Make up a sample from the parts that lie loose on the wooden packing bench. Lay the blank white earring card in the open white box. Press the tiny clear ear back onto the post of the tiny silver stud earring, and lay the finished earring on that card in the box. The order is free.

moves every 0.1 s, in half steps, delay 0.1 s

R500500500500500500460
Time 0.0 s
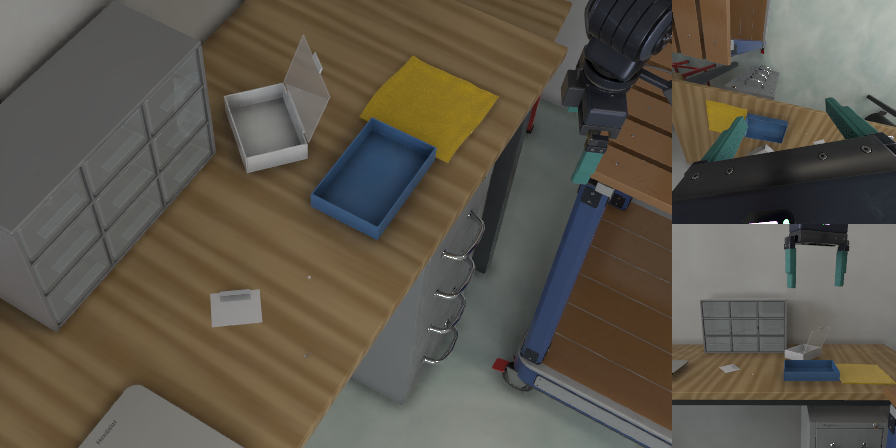C555 R586753459494600503490502400110e665628532

R490504499499508498460
R474512495500522496460
R448524492499542494460
R427534488497560490460
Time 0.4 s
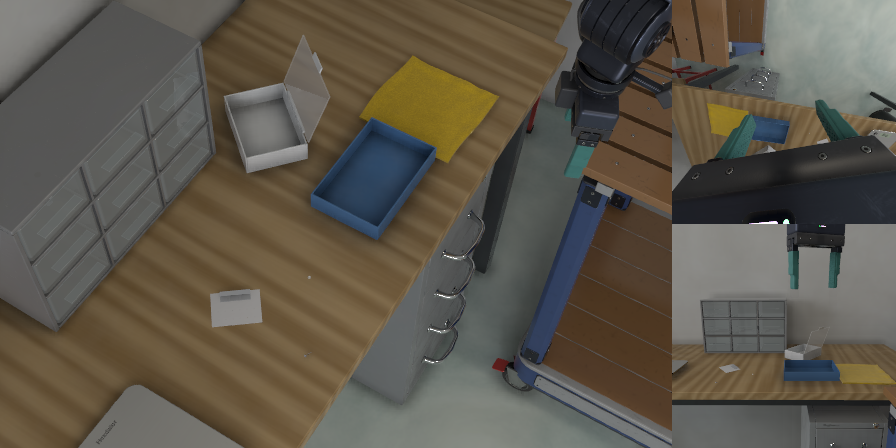C555 R583754458496600503483502401073e664629530

R412542486494572490460
R405544485493578488470
R402546485491580489500
R402546485489580490500e423540451
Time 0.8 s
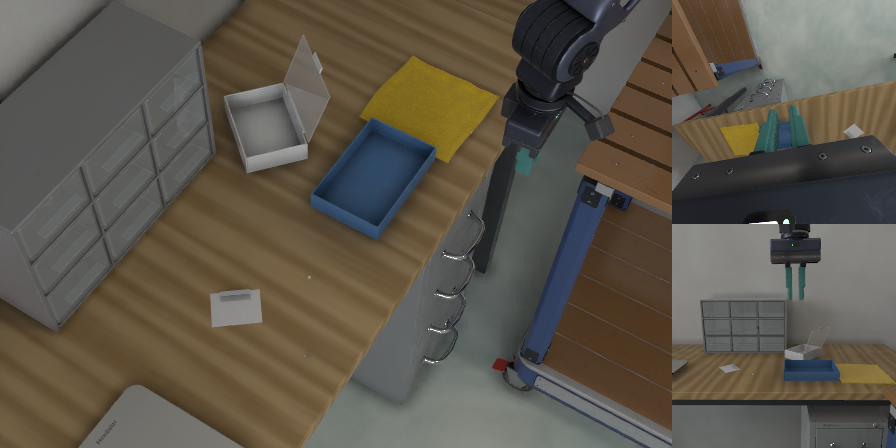C555 R568761456504600500443502418015e651634522

R404546484489580493500e429540452
R404544484489578493500e434540456
R403544482487578494500e435540462
R401546483486580497500
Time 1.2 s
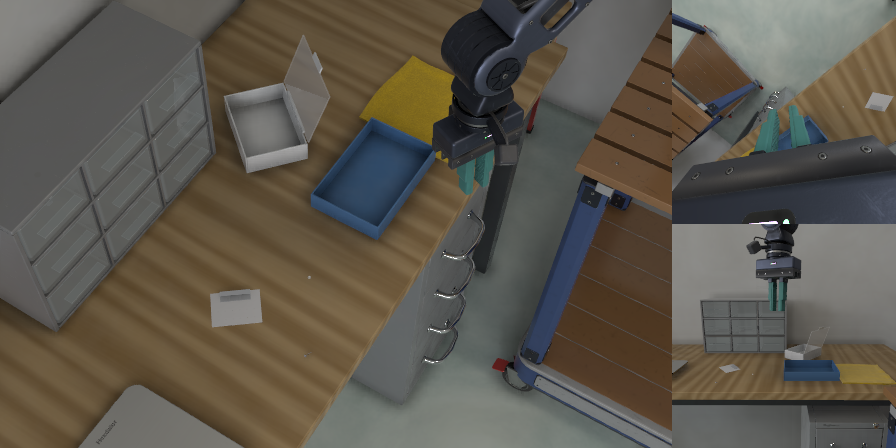C555 R551769453507599491411502455015e637641513

R402546485486580499500
R402546485487580501500
R402544485485580502500
R404544484486580504500e460542461
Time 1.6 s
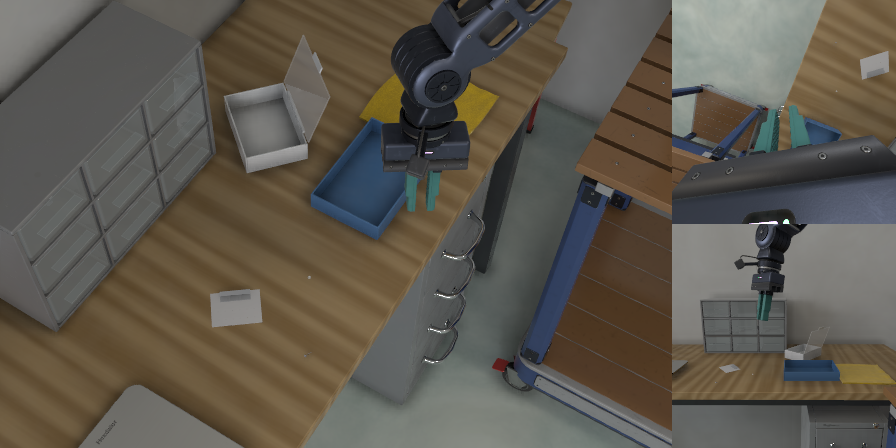C555 R533778450501598480400501503015e627648507

R404544484485580507500e466542455
R404546481486580508500e471546448
R404546484486580508500e472548442
R403544482487580510500
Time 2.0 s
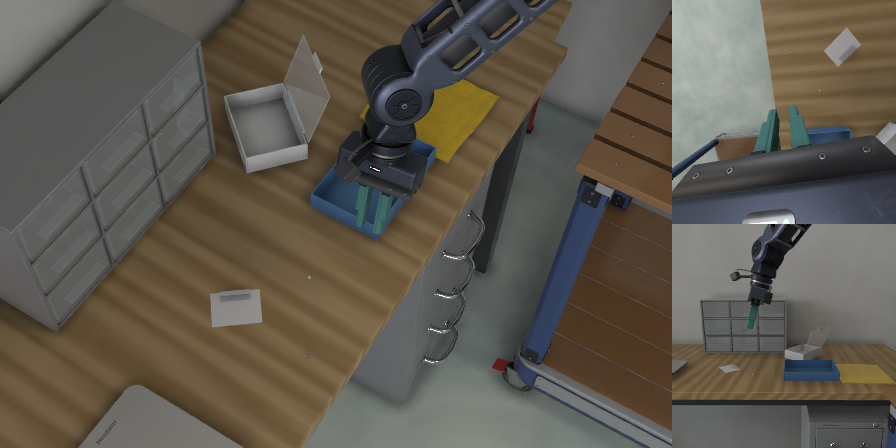C555 R515786447487596475413501550015e620656499

R404544484490580511500
R403544482492580514500
R405544482495580515500
R405544482495578515500
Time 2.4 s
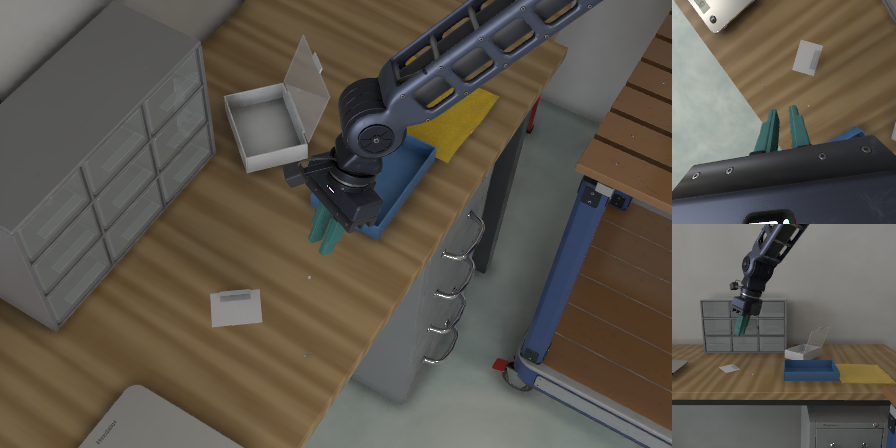C555 R498794444470593480448501585015e616667486

R418538484497568514500e508602385
R436530487499552510500
R462516491500534507500
R481508495
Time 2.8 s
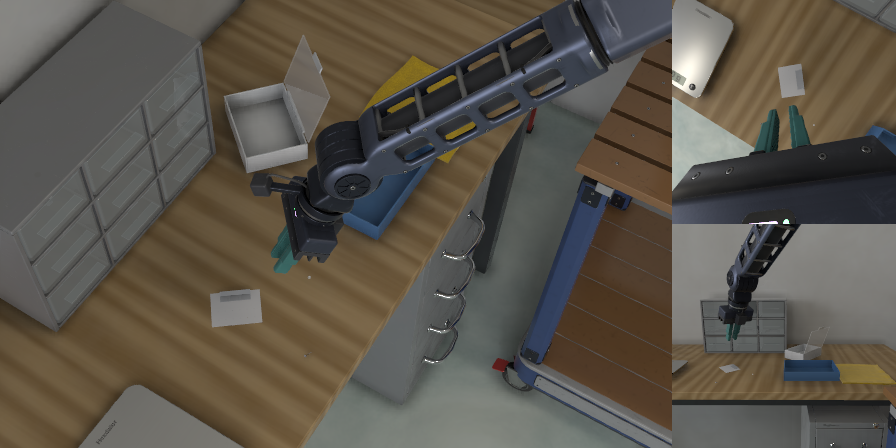C555 R484800441458591493485500599015e616684467

hold
R501500497501500502500
hold
hold
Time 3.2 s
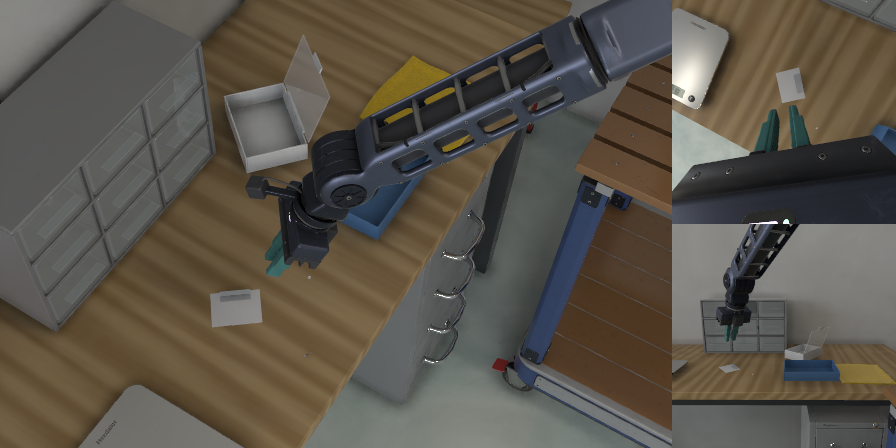C555 R483801441457590495489500599015e616688463

hold
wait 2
R486520508499500505500
R472544515499500510500
R453574523498500515500
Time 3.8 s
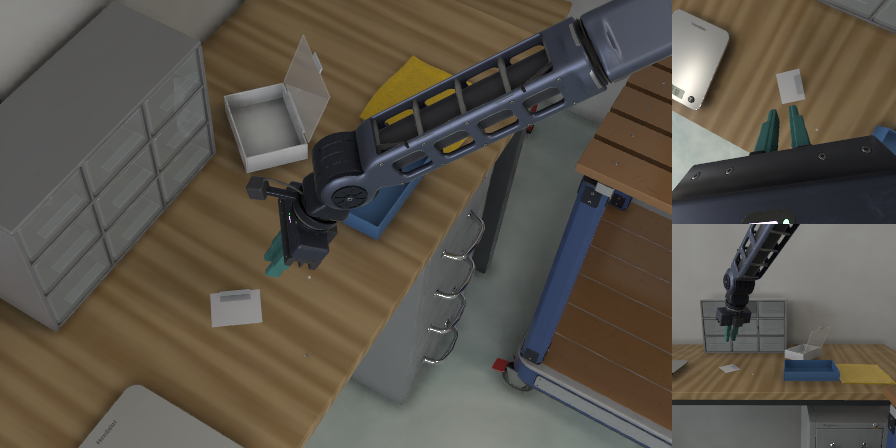C555 R482803442455589495489500599015e616688463

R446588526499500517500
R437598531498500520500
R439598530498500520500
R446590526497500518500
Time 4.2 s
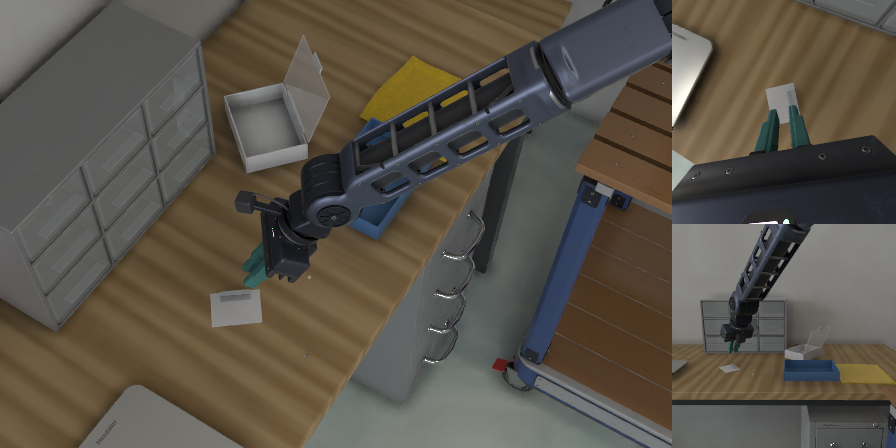C555 R472818446446584494489500599015e607696465

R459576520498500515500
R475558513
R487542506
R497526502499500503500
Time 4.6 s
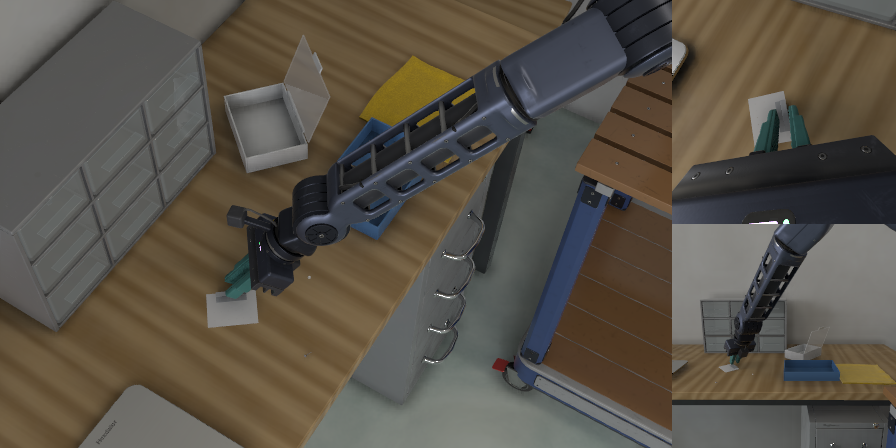C555 R465831450440579493489500599015e597705468

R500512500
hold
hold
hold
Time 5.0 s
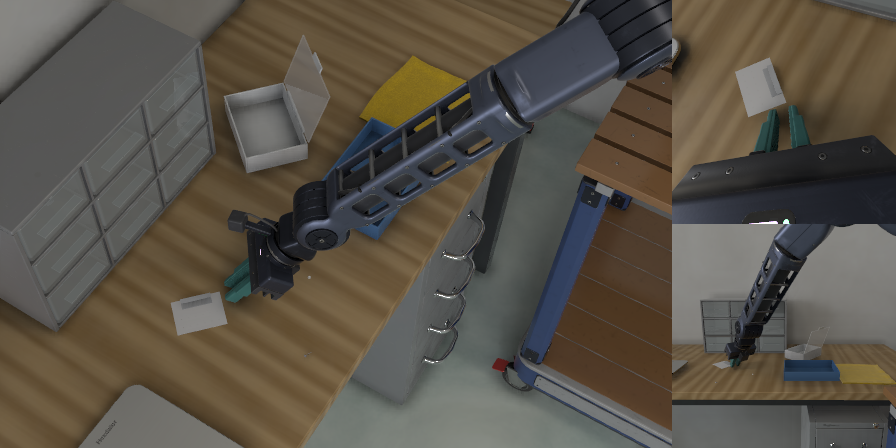C555 R465834450439579493489500599015e596707469

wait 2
R500488500
R500476500
R500468500
R500472500
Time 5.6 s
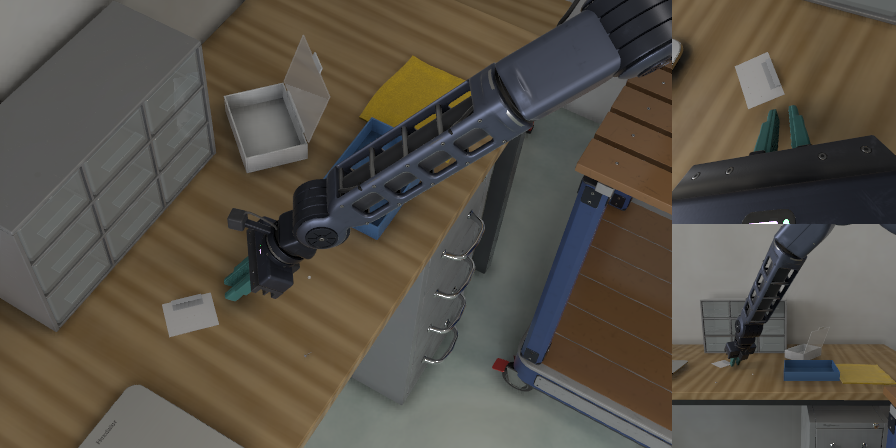C555 R465832450439579493489500599015e596706469

R500482500
hold
hold
hold
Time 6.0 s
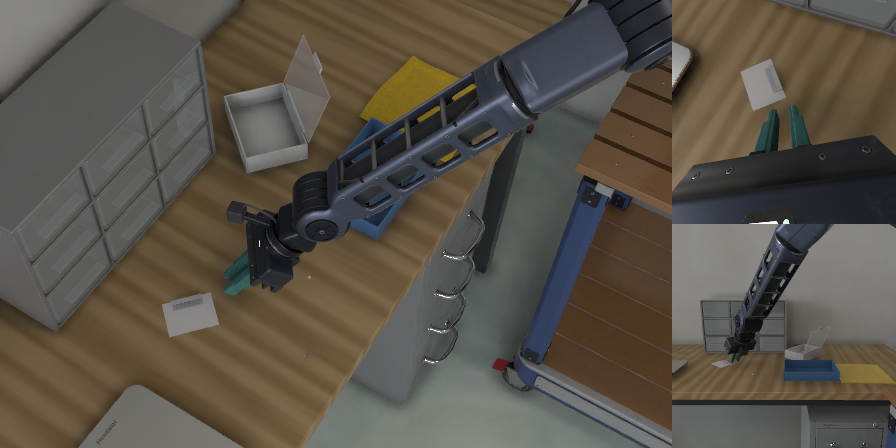C555 R465828450439579493489500599015e598704469

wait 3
R481500495500494500500
R460502492500488500500
R430506489500482500500
R418508484500478500500e432548550
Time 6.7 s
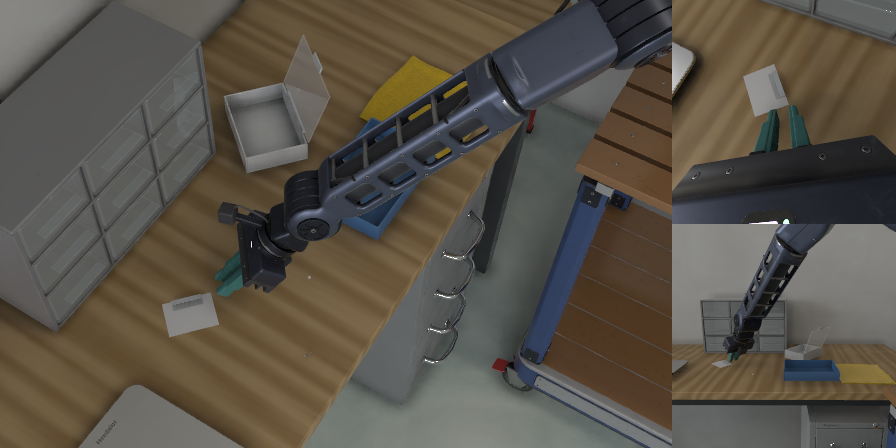C555 R460828449439579491485500599015e595705471

R421512485500478500500
R436514487500482500500
R462522491
R481524495498494501500
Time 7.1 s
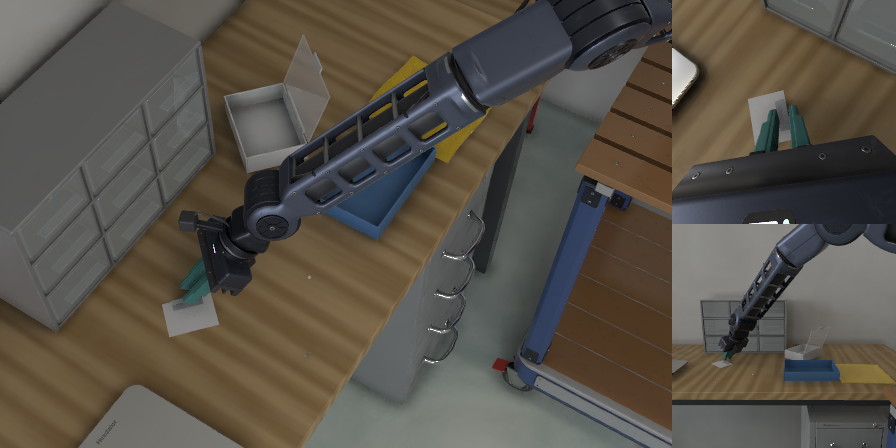C555 R447831446441579484473500596015e584714479

R493520497
hold
R501502497500500500500
hold
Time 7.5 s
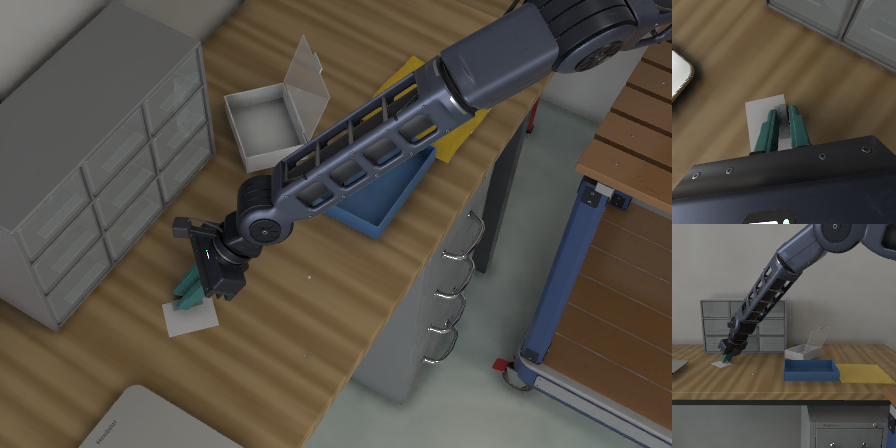C555 R446834446441579482472500596015e581717481

hold
hold
hold
R500500500500500500497
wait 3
R500500500500500500497
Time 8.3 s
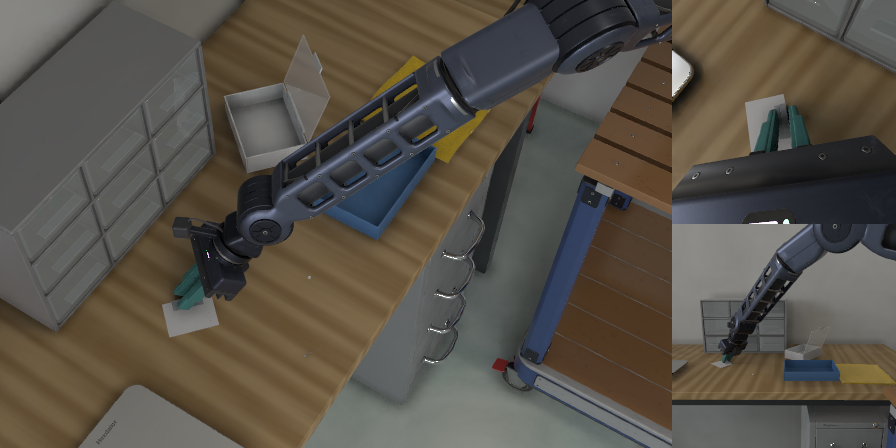C555 R446834446441579483472500596012e581717481

hold
R500500500500500500497
hold
hold
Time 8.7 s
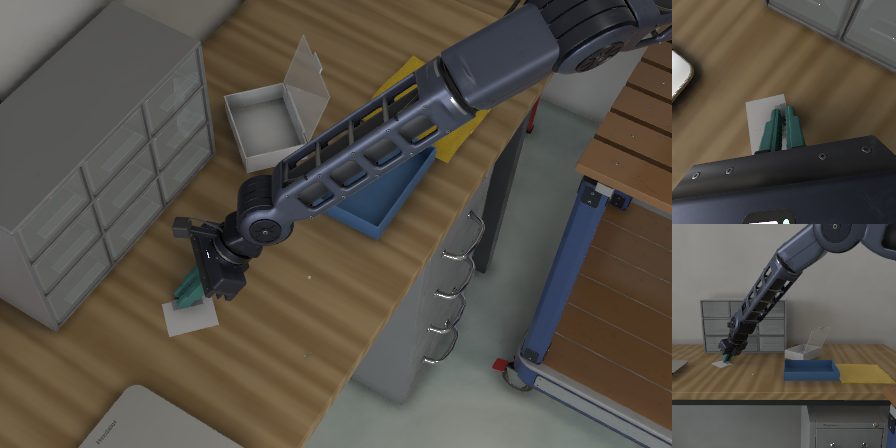C555 R446834446441579483472500596007e581717481

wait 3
R501476502
R504450507500496500500
R516426530500484500500
R531426559500470500500
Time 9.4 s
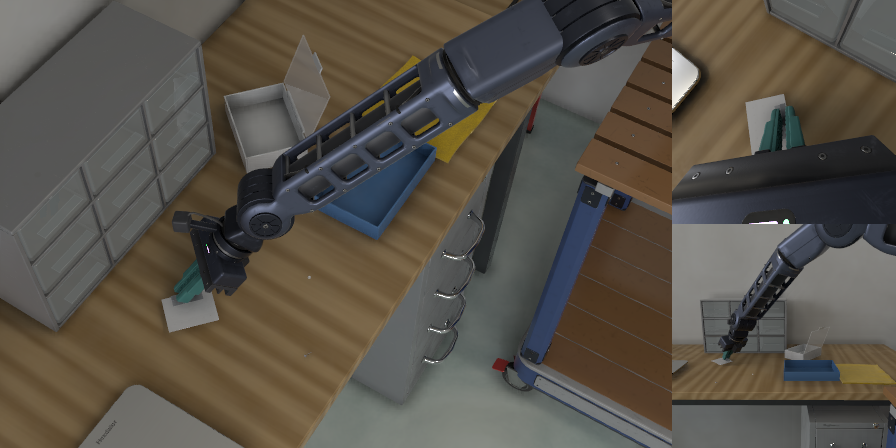C555 R446828446441579482471500596007e582715481

R542440582500460500500e468386671
R550456587500454500500e468404683
R552468590499452498500e474426682
R556470600499448498500e481438682
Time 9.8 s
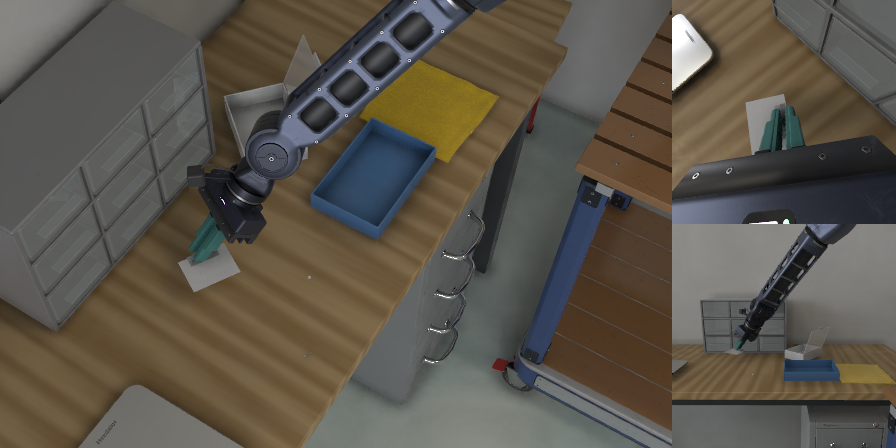C555 R454819460446579469449499586007e578696506

R562466607499442498500e492446676
R569466617499436498500e501454672
R571464625499432498500
R567470635499428498500
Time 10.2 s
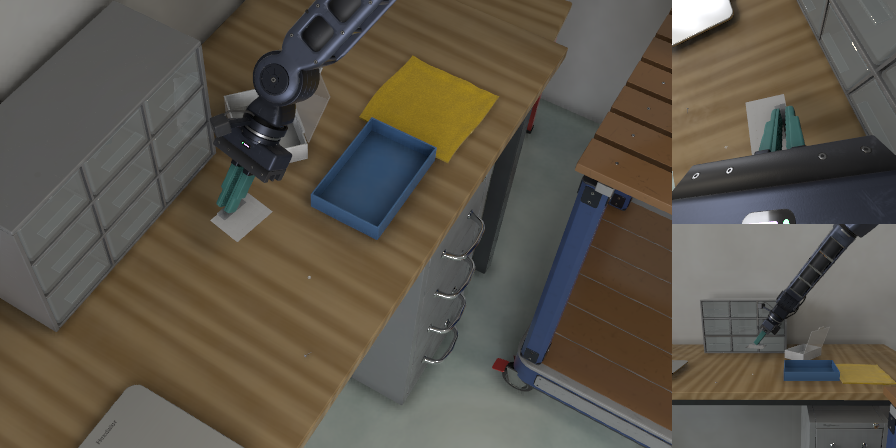C555 R465813479461579453423500564007e576686537

R563478639499424498500
R548496641499422498500e492518615
R530512643499420498500e480544594
R509534639499420498500e461576575
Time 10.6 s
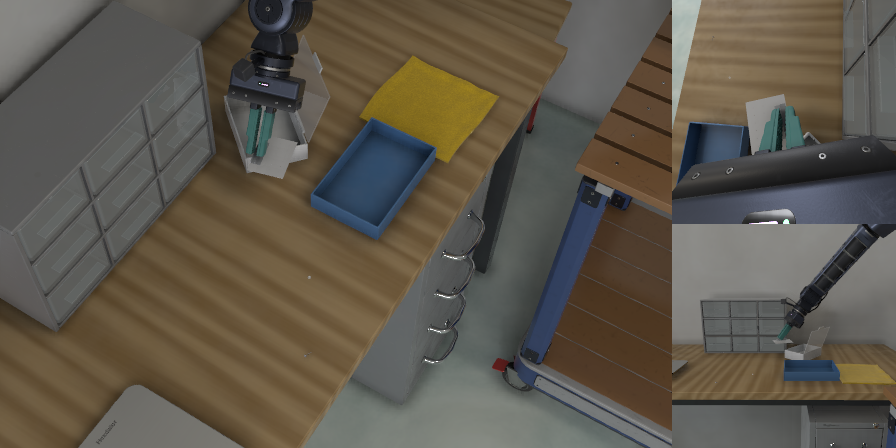C555 R475810503485579440403499523007e577683562

R494550637499422498500
R487554613499434498500
R485546586502452499500
R490528548500472500500
